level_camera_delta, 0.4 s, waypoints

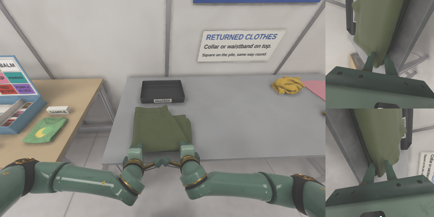R 87 516 271, -4 58 82, -3 -82 57, 28. L -101 518 258, -3 58 81, 3 81 -58, 28. Base. Head 0 45. Camera 573, 0 71 71, 100 0 0

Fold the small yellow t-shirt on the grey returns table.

R500499482500500500500 L500498483500500500500 E499500
